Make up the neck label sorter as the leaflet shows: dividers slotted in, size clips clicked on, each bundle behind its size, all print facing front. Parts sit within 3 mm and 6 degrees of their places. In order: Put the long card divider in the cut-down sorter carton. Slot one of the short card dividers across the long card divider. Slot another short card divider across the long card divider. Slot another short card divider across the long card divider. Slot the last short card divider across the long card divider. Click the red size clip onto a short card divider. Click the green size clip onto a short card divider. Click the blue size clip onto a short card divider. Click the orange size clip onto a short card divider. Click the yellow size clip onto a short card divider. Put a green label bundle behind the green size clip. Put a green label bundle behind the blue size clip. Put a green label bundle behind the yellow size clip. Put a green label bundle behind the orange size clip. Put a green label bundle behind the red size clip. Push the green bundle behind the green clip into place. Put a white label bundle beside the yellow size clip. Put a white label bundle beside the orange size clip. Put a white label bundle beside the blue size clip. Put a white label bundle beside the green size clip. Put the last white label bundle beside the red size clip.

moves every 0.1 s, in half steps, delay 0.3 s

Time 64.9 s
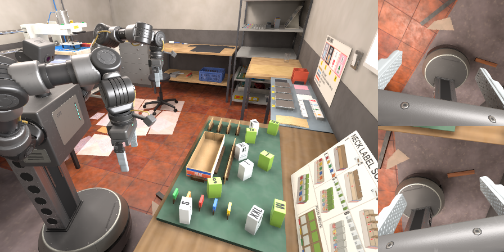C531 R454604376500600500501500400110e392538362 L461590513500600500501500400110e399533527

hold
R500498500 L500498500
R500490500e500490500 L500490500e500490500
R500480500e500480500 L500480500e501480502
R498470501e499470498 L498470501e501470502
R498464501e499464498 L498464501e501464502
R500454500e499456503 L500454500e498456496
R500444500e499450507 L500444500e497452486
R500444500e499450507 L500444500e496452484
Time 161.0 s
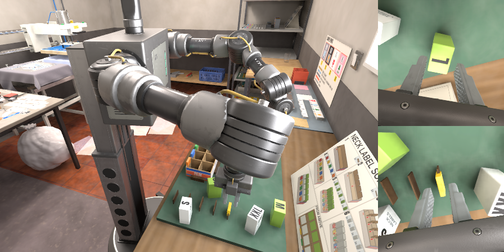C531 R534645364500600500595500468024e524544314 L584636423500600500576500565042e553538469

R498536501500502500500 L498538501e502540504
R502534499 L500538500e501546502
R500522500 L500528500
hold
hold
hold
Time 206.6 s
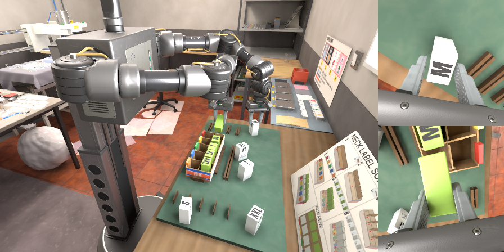C531 R538626470505599513406500533034e519553405 L591643494500600500400500490042e548543526

R506490486505504497500e508494469
R509480470513510495500e517486430
R518474443526520489500e525480372
R523472415536530483500e521484329
R532478388542540478500e503510295
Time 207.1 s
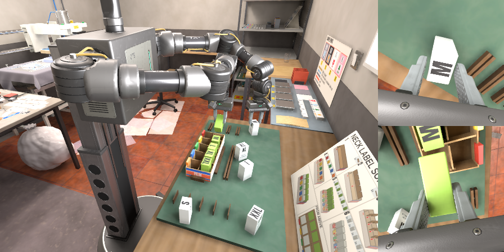C531 R539625469506599514406501534034e520551400 L590643495500600500400500490042e548543526

R536486370546544476500e477540284
R539494364543546470500
R541492363540548468500
R539492364535548463500
R540490361533546460500
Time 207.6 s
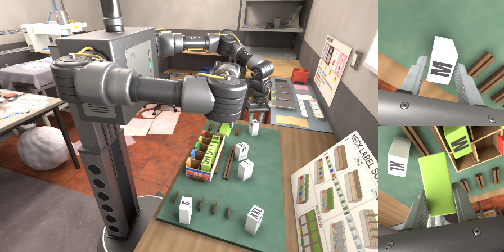C531 R546620445531587539421501561034e518556353 L590643494500600500400500490042e548543526

R540492361528546458500
R539492364522544461500
R536498366516544467500
R534506367509544475500
R527526389503536485500
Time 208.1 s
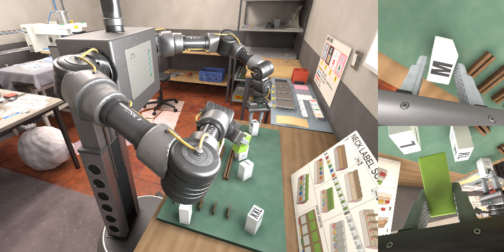C531 R556618412570559540451500587034e491577317 L590643494500600500400500490042e548543526

R520550417501526493500
R512572455498516496500
R506586481499508498500
R504588498
R501582502
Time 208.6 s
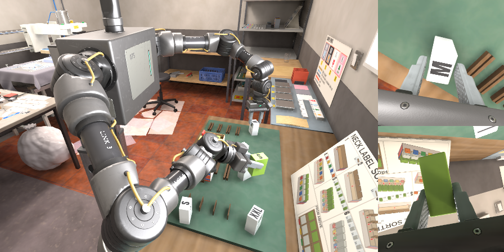C531 R562624385587546520478500598034e472590310 L590643494500600500400500490042e548543526

R499562503
R498544501
R499522503
hold
hold
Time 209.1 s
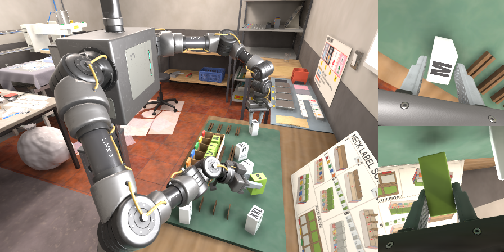C531 R562643384587546518480500598034e469599315 L590643494500600500400500490042e548543526

hold
R500506500499500498500
R500512500
R498514501499500498500
R499510498
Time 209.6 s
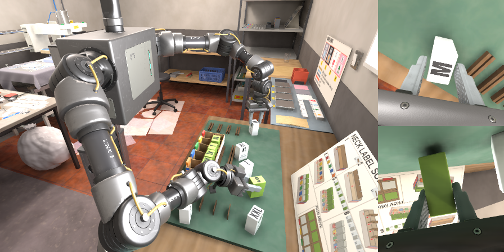C531 R562645384587545518480500598034e469600316 L590643494500600500400500490042e548543526

hold
R500502500
hold
hold
R500500500500500500510
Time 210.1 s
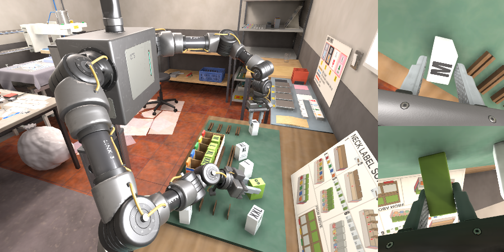C531 R562647384588545517480501598034e468601317 L590643494500600500400500490042e548543526

R500500500500500500509
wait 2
R501498502499500503500
R501496502498500510500
R501494502496500522500
R501492502494500535500
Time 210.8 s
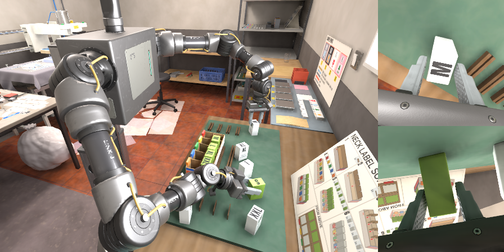C531 R562647384588545517480501598043e468601317 L590643494500600500400500490042e548543526

R503490501493500542500e571428492
R503490501492500545500e591414506
R503490496490500546500e601412524
R501490497489500549500e597426542
R500490496490500546500e585440550
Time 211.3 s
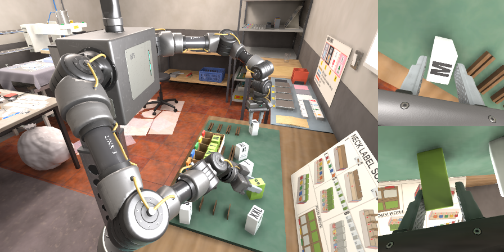C531 R563645385575565515480500598043e481588315 L590643494500600500400500490042e548543526

R499492498492502536500
R499496498495502525500
R499496498
hold
hold
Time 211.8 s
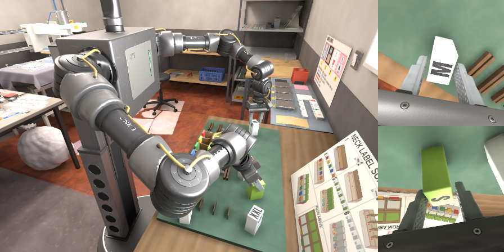C531 R563643384550586510480500598043e498576324 L590643494500600500400500490042e548543526

hold
R498502501498500501460
R498500501498500501460
R500500500500500500460
R500500500500500500490
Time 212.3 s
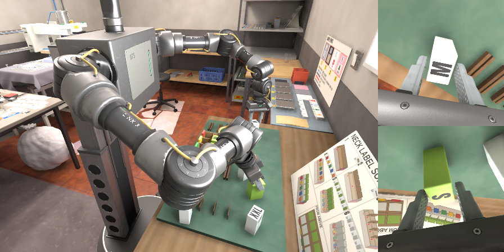C531 R563643384546588510480500598043e499575325 L590643494500600500400500490042e548543526

R500500500500500500490
R500488500500500500490
R500472500
R499446503
R497422506500498500500e519446497
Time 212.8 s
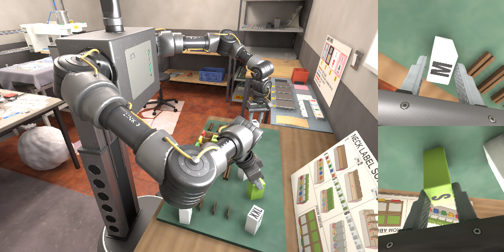C531 R563643384546588509480500598033e499575325 L590643494500600500400500490042e548543526

R494404528500490500500e533410503
R486402555500480500500e541388514
R475422590500468500500e545396533
R467448617498460501500e546430553
R461474631499454503500
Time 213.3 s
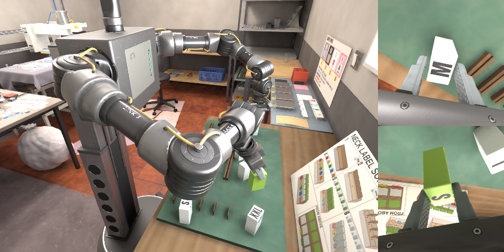C531 R562627387546588511476500597033e505559325 L590643494500600500400500490042e548543526

R458490635501452502500
R460498634502452499500
R458502635502452499500
R459502637500452500500
R460502634500454500500
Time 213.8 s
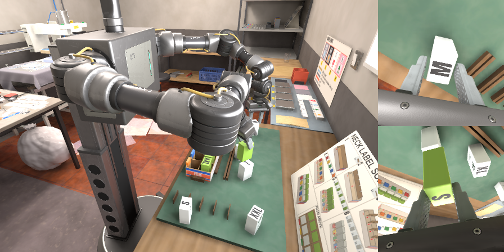C531 R554617416539588526444500583033e515551341 L590643494500600500400500490042e548543526

R460506634500454500500
R460510630502454499500
R462510617502458499500
R464510600502464499500
R476506567500476500500
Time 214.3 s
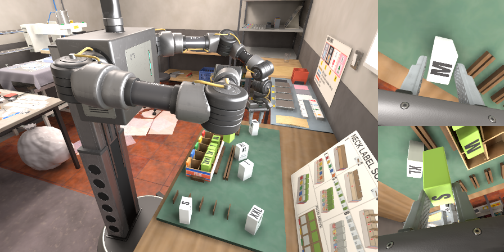C531 R544619450526588539416500554033e521553364 L590643494500600500400500490042e548543526

R487506536500486500500
R498502513
hold
hold
hold
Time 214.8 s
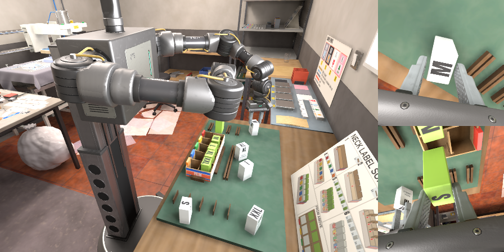C531 R538621468516588544406500533033e522555377 L590643495500600500400500490042e548543526

hold
R497516499
R499534498
R499558498
R499570498
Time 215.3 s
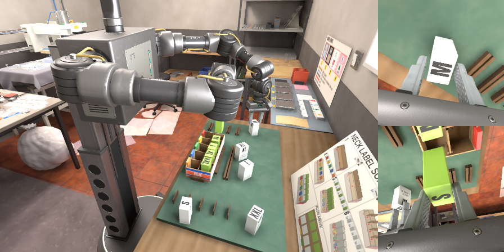C531 R538621468516588544406500533033e522555377 L590643494500600500400500490042e548543526

R500572500
R500564500
R500546500
R497534499
R499516498
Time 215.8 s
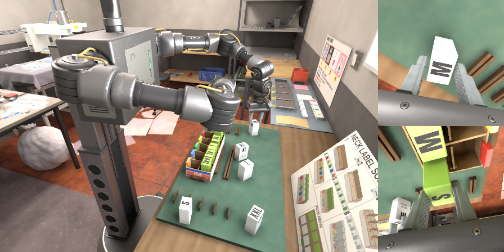C531 R538636468516588544406500533033e520566377 L590643494500600500400500490042e548543526

hold
hold
hold
R500498500501500502510
R500500500501500502509
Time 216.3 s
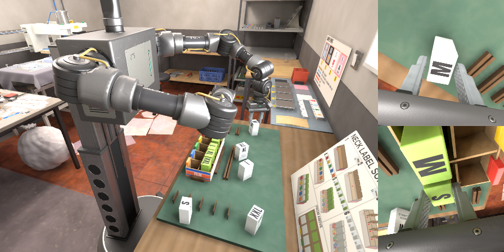C531 R538642468516588544406500533033e519569377 L590643494500600500400500490042e548543526

R500500500
hold
R500492500
R500480500
R500468500
R500458500
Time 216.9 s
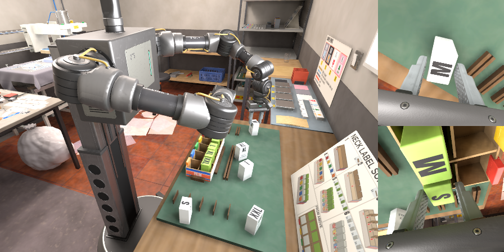C531 R538642468515588545406500533042e519569377 L590643494500600500400500490042e548543526

R496460493497500499500
R492476480492502502500
R486492460483502507500
R479500439472504510500
R472502425464504512500
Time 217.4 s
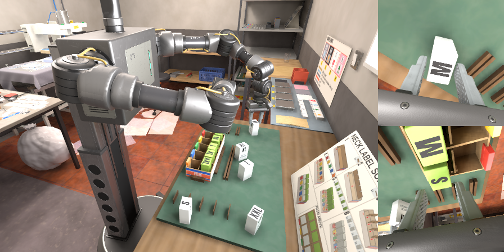C531 R537634467516589543406500534042e521563376 L590643494500600500400500490042e548543526

R468504417462504513500e509440518
R469506415463504515500e509428522
R471506418463504515500e506422524
R475506432468504512500e502440526
R483504450478502509500e501456520
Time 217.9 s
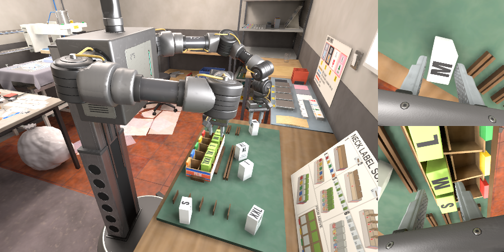C531 R531634449507598517407500537042e523551379 L590643494500600500400500490042e548543526

R490502472488502507500e501478511
R495500487e500490504
hold
hold
hold
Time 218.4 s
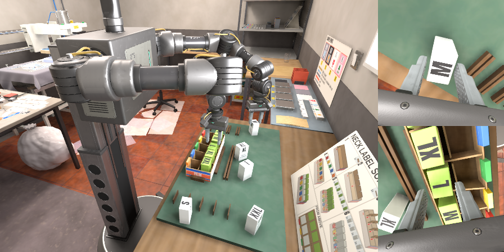C531 R527635438500600500408500539042e523542383 L590643494500600500400500490042e548543526

R499510498498502501500
R498518496498506501500
R496522497
R500520500
R500526500
R500530500
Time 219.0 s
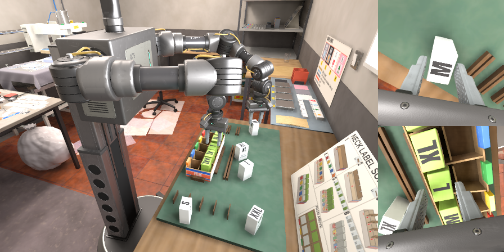C531 R527637438500600499409500541042e523544383 L590643494500600500400500490042e548543526

R498522501
R498510501
hold
hold
R500500500499500498460
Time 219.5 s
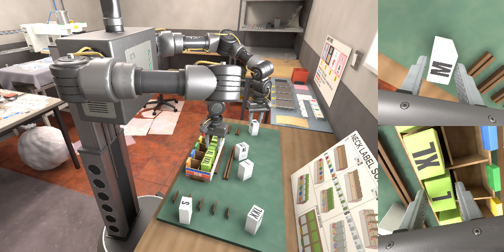C531 R527643438500600499409500541042e523548384 L590643494500600500400500490042e548543526

R502500499499500498460
R500500500500500500461
hold
hold
R500498500
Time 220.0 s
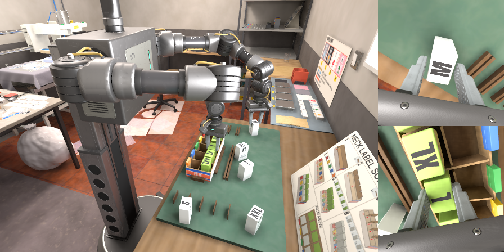C531 R527643438500600499409501541033e523548384 L590643494500600500400500490042e548543526

hold
R504496503500492500500
R505498506500484500500
R506498511500486500500
R503500510
R501498506500498500500
hold
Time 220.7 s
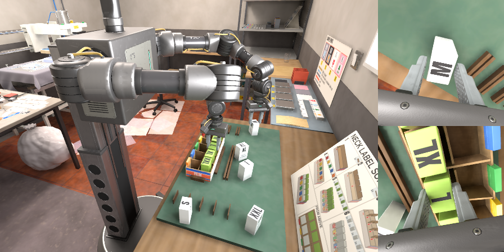C531 R527643439500600499406500535033e523547385 L590643494500600500400500490042e548543526

hold
R500500500
R499500498
R498502496
hold
R498502496
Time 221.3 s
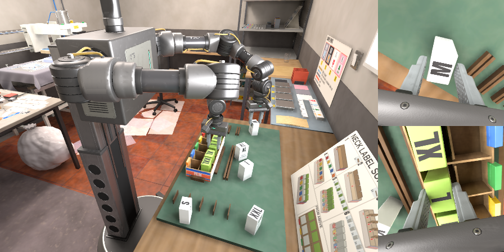C531 R528643440500600499406500534033e523547386 L590643494500600500400500490042e548543526

R499502498
hold
hold
R500500500500500500510
R500500500500500500509
